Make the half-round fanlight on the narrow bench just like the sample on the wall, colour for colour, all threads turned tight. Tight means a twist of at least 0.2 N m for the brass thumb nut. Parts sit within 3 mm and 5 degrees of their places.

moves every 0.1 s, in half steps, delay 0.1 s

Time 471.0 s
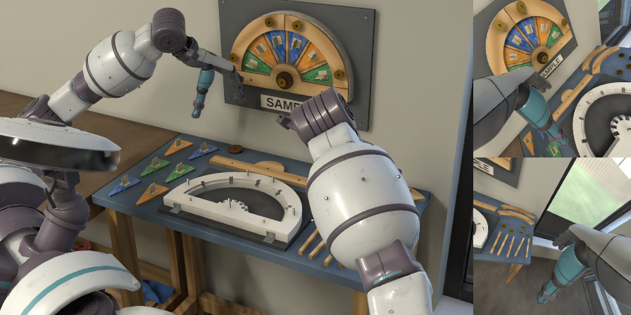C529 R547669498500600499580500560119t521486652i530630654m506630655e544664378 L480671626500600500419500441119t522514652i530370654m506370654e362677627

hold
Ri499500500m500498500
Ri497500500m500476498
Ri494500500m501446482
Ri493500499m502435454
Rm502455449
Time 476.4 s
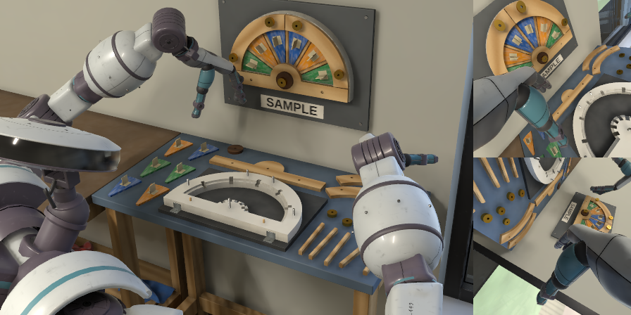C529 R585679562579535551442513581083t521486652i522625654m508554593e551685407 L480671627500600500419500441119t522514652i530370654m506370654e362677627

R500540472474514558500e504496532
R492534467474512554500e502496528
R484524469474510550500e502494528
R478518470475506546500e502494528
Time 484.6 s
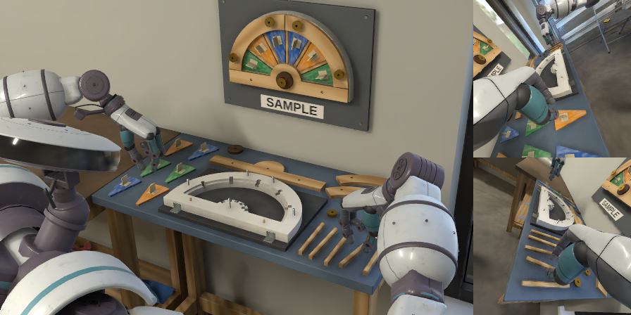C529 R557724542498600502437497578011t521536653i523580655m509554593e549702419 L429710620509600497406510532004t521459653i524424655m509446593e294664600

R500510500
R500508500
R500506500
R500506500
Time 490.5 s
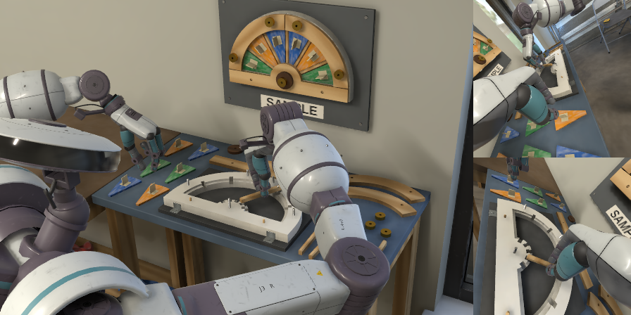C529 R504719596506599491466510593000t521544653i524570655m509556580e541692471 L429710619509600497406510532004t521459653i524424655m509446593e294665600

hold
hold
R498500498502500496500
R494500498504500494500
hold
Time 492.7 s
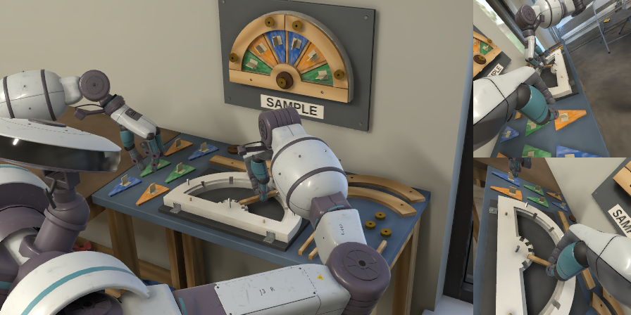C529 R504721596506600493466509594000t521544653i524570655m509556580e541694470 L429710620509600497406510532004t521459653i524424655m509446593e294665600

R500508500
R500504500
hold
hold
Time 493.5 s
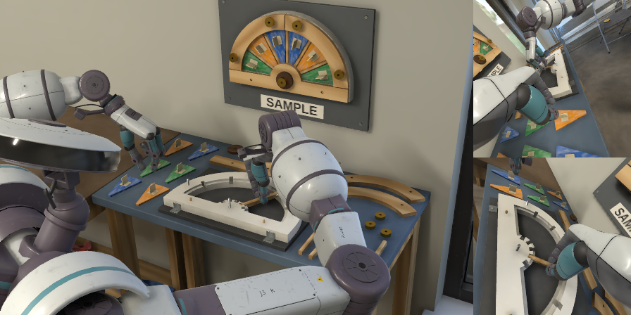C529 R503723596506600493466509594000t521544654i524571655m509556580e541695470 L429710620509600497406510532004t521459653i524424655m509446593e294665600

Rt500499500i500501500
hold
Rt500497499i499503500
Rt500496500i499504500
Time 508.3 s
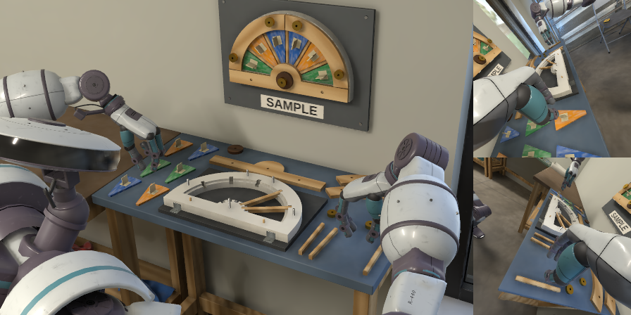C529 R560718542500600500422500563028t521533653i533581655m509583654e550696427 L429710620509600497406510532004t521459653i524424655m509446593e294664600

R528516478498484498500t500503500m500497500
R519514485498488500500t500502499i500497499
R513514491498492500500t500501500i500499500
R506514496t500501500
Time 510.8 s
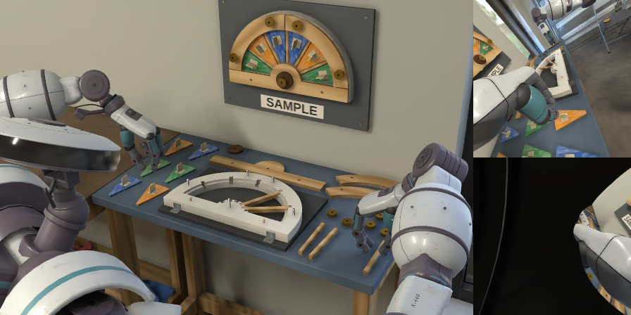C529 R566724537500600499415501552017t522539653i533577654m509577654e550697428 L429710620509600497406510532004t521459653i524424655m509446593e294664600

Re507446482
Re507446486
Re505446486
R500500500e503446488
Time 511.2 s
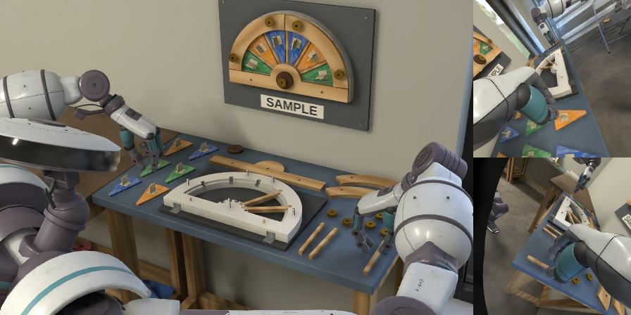C529 R566724537500600499415501552017t522539653i533577654m509577654e552686425 L429710620509600497406510532004t521459653i524424655m509446593e294665600

Re503446492
Re501446492
Re500448496
Re498456496
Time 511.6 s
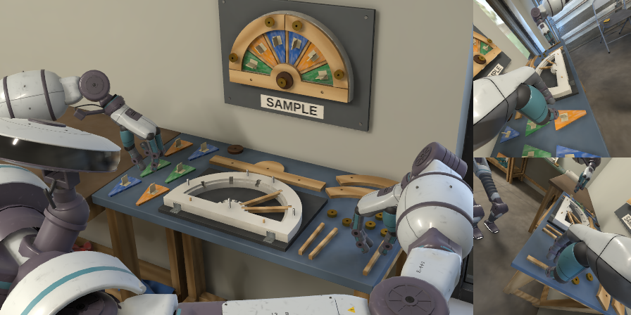C529 R566724536501600499415501552017t522539653i533577654m509577654e552675423 L429710619509600497406510532004t521459653i524424655m509446593e294665600

R500500500
hold
hold
hold
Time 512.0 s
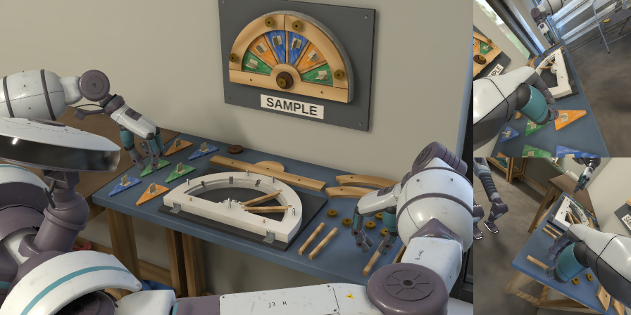C529 R566724537500600499415501552017t522539653i533577654m509577654e552669423 L429710620509600497406510532004t521459653i524424655m509446593e294664600

hold
R502510500
R504522498
R504526498
R502522500
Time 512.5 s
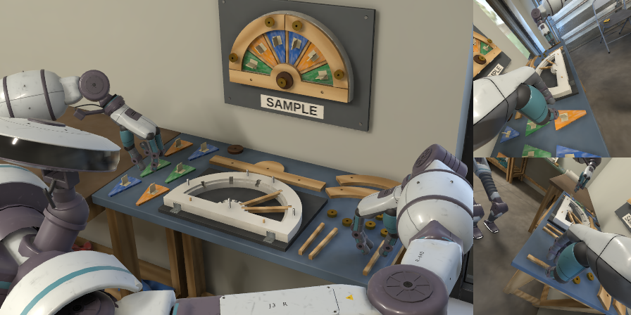C529 R567726536500600499415501552017t522539653i533577654m509577654e552670423 L429710620509600497406510532004t521459653i524424655m509446593e294664600

R500514500
R498510500
hold
hold
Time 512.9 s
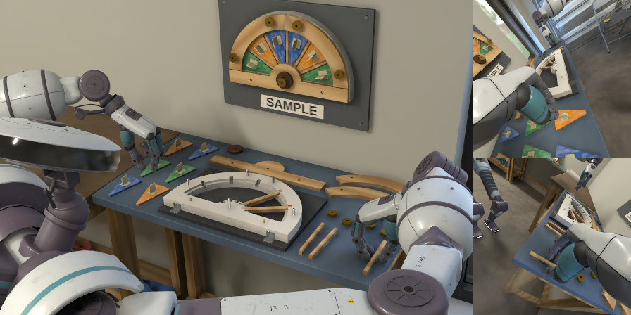C529 R567729536500600499415501552017t521539653i533577654m509577654e552672423 L429710620509600497406510532004t521459653i524424655m509446593e294664600

Rt500501500i500499500m500498500
Rt500505500i500496500m500495500
Ri500496500m500495500
Rt500505500i500495500m500495500
Rt500506500i500495500m500495500
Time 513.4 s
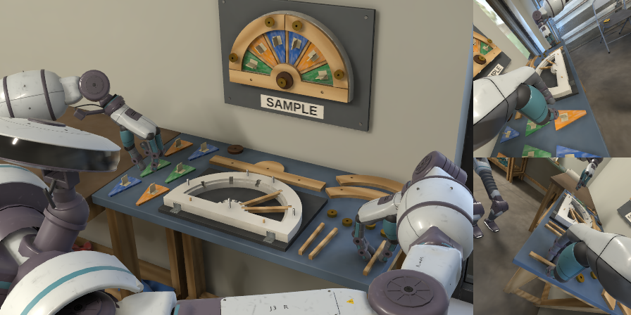C529 R567729536501600499415501552013t521540653i533574655m509574655e552672423 L429710619509600497406510532004t521459653i524424655m509446593e294664600

Ri500495500m500495500
Rt500503499i500499500m500499500
Rt501506498i500499499m500498499
Rt501510497i499497499m499497498
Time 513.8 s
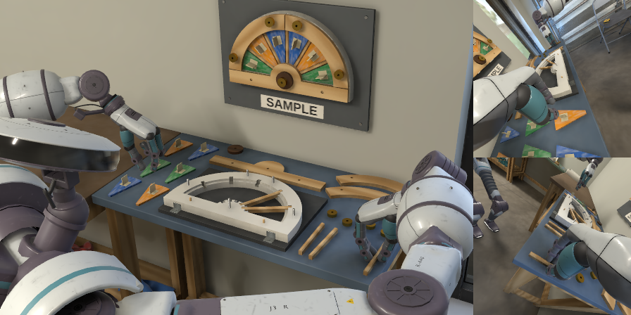C529 R567729536501600499415501552007t521542654i534570655m509569655e552672423 L429710619509600497406510532004t521459653i524424655m509446593e294664600

Rt501512496i499496498m499496497
hold
Rt501511497i499495498m500495498
R500504502
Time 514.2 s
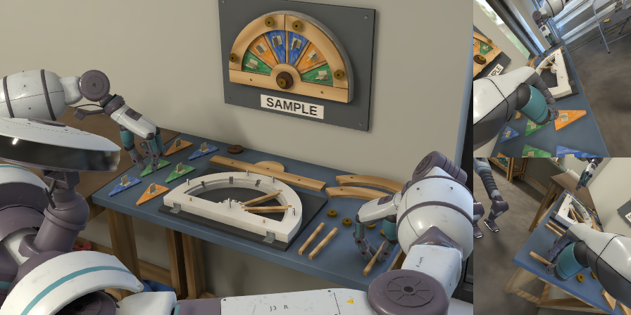C529 R567729536501600499415501552006t521544653i533570654m509570654e552672423 L429710619509600497406510532004t521459653i524424655m509446593e294664600

hold
hold
R500500500e500492500
R500492500
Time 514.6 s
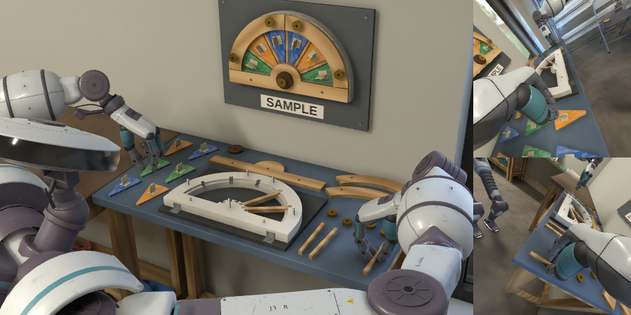C529 R567729536501600499415501552006t521544653i533570654m509569655e552672423 L429709619509600497406510532004t521459653i524424655m509446593e294664600

R500472502
R496448506
R478424520e497466512
R459418537e496456526
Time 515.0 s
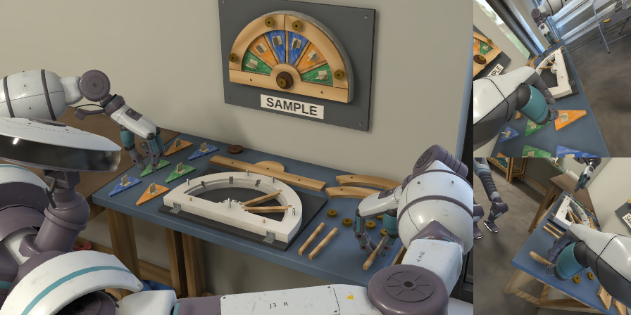C529 R567725537500600499415501552006t521544653i533570654m509569655e552669423 L429710620509600497406510532004t521459653i524424655m509446593e294664600

R437434560e495462540
R420464574500498500500e496478556
R412486582e494488560
R410494584500498500500e491490564
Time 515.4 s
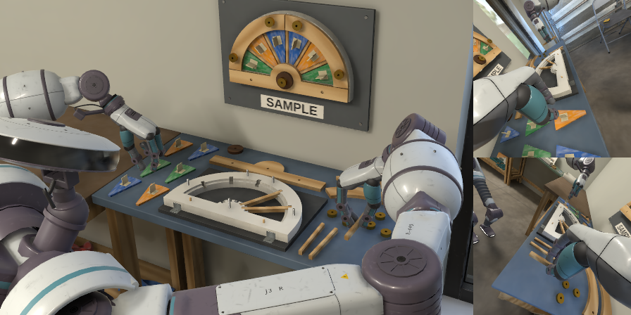C529 R555711548501600499414501552006t521544653i533570654m509569655e551662431 L429710619509600497406510532004t521459653i524424655m509446593e294665600

R410498584e489490567
R408502584e487494571
R410498586500498498500e483492575
R410500586e480496581
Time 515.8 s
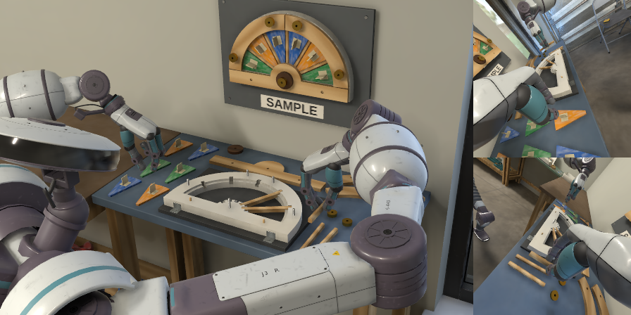C529 R537710565501600498414502551006t521544653i533570654m509569655e549660445 L429709619509600497406510532004t521459653i524424655m509446593e294664600

R410502586e476494578
R410500584e474494578
R410496584e468488584
R410504582500498500500e464496586
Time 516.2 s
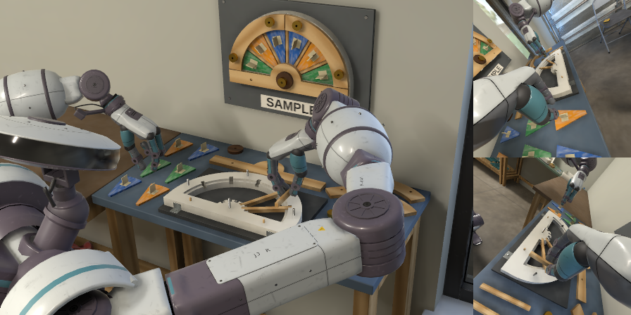C529 R518709583502600498413503550006t521544653i533570654m509569655e544658462 L429709620509600497406510532004t521459653i524424655m509446593e294664600

R414502582502498498500e460492583
R421518572e462504577
R438526558
R459538539
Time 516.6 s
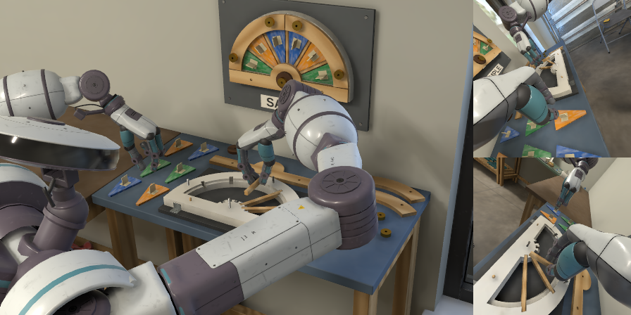C529 R500711599503600497413504549006t521544653i533570654m509569655e536657480 L429710620509600497406510532004t521459653i524424655m509446593e294664600

R480538521
R493530508
R500518500
hold
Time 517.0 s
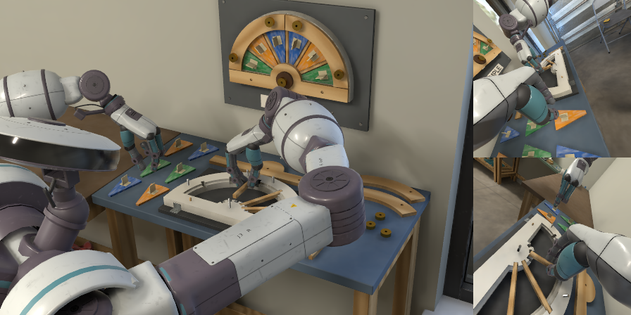C529 R494718604503600498413504549006t521544653i533570654m509569655e534661485 L429710620509600497406510532004t521459653i524424655m509446593e294664600

hold
hold
hold
R502500498504500498500
R502500498508498495500
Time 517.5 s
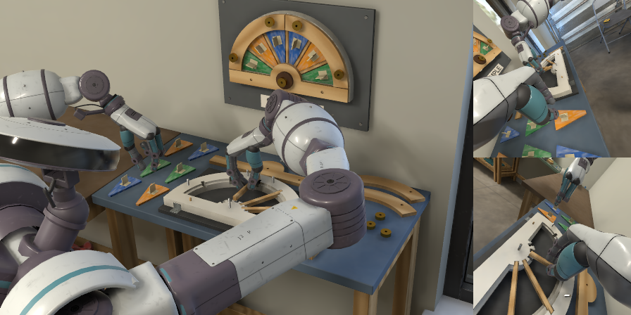C529 R495719604503600499413504549006t521544653i533570654m509569655e534662485 L429710620509600497406510532004t521459653i524424655m509446593e294664600

R502500498
R502502498
R502504500e500492498
R500506500e500494498
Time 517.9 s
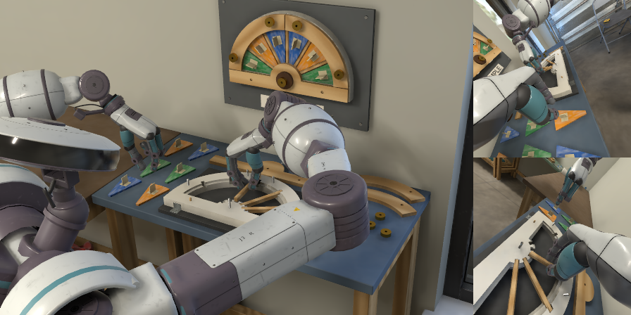C529 R495719604505600502413504549006t521544653i533570654m509569655e535662483 L429709619509600497406510532004t521459653i524424655m509446593e294664600

R498504498
R498504496
R500504498498500502500
R500506502496500504500
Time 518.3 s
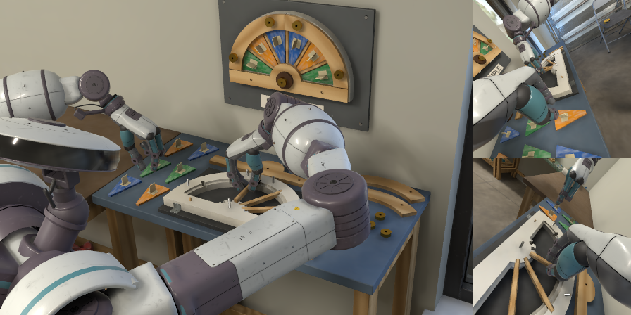C529 R495720604506600502413504549006t521544653i533570654m509569655e535661483 L429709620509600497406510532004t521459653i524424655m509446593e294664600

R500506502
hold
hold
hold
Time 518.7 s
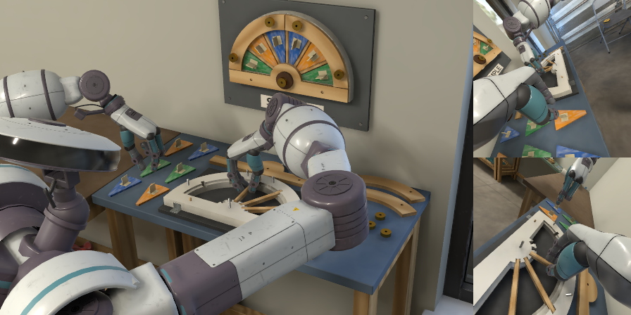C529 R495721604504600500413503549006t521544653i533570654m509569655e535662484 L429710620509600497406510532004t521459653i524424655m509446593e294664600

hold
R500498502498500500500
R502494502
R502494502498500500500
R500496500
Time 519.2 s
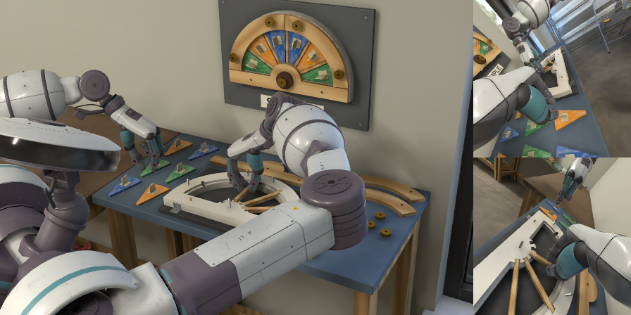C529 R495720604504600499413504549006t521544653i533570654m509569655e534662484 L429710620509600497406510532004t521459653i524424655m509446593e294664600

hold
hold
R500502500
R498502500
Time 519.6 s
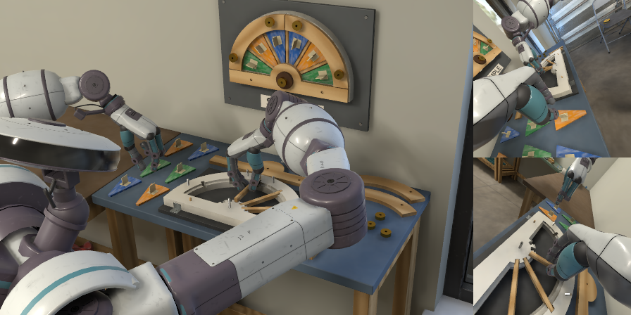C529 R495720604504600499413504549006t521544653i533570654m509569655e534662485 L429710620509600497406510532004t521459653i524424655m509446593e294664600

R498502500
R500502498t500510497m499494497
hold
R502502500
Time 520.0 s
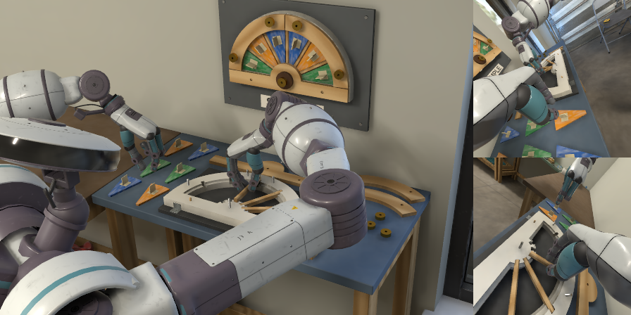C529 R495720604504600499413504549006t521544653i533570654m509569655e534662484 L429710620509600497406510532004t521459653i524424655m509446593e294664600

hold
R500502502
hold
hold
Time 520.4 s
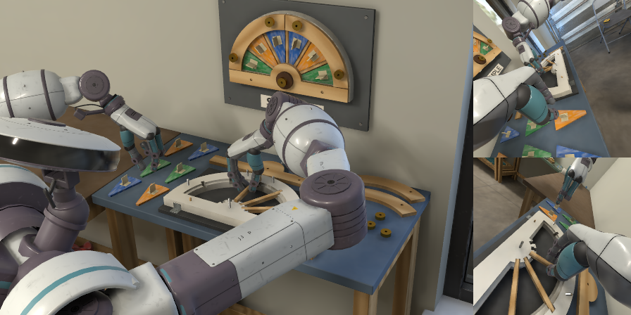C529 R495721604504600499413504549005t521544653i533570654m509569654e534662484 L429710620509600497406510532004t521459653i524424655m509446593e294664600

R500502500
hold
hold
hold
hold
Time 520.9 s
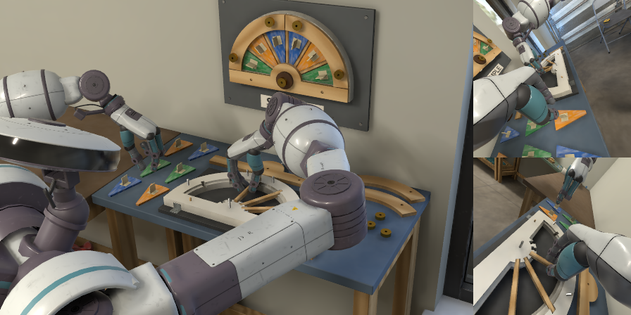C529 R495721604504600499413504549005t521544653i533570654m509569654e534662484 L429710620509600497406510532004t521459653i524424655m509446593e294664600

R500502500
R500508500
R500512500
R500512500
R500510500
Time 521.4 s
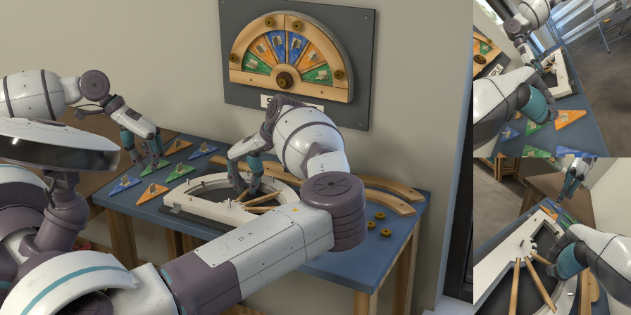C529 R495723604504600499413504549005t521544653i533570654m509569654e534663484 L429710620509600497406510532004t521459653i524424655m509446593e294664600

hold
R500504500
hold
hold
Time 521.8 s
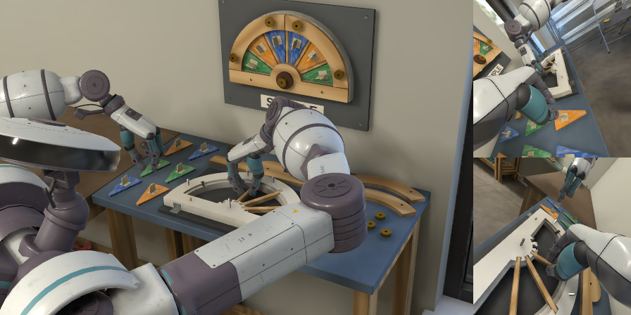C529 R495724604504600499413504549005t521544653i533570654m509569654e534664484 L429710620509600497406510532004t521459653i524424655m509446593e294664600

Lt500502500i500497500m500500501
Lt500513502i500484503m499500513
Lt500532503i503469503m498482542
Lt500544500i506460500m499456555
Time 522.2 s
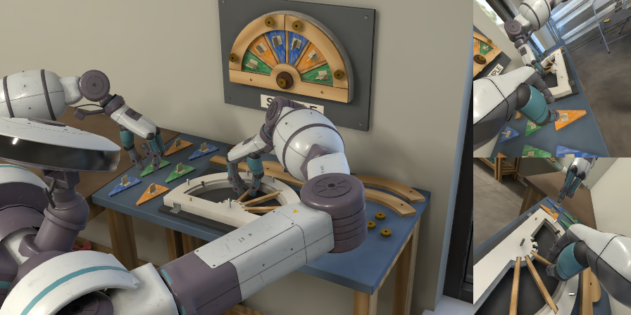C529 R495724604504600499413504549005t521544653i533570654m509569654e534664485 L429710620509600497406510532018t521468655i523413657m508446603e294664600

Lt501537497i506465496m501431542
Lt500523495i507478495m502444517
Lm502469502
Lt500504499m501489500
